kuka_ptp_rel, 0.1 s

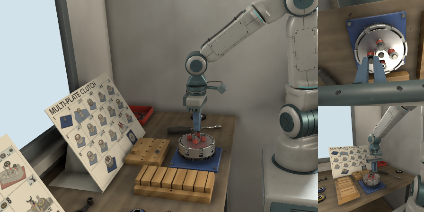R joints 56 1 64 127 -1 52 -168, 398 43 934, 0 0 -100, 6 100 0, 9. Torso joints 413. Base. Camera 230 1056 1402, 27 -90 -35, -96 -26 -6

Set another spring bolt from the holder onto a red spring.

PTP_REL {A1 -0.10, A2 0.18, A3 0.03, A4 0.03, A5 -0.22, A6 -0.09, A7 0.26}
GRIP(0.0)
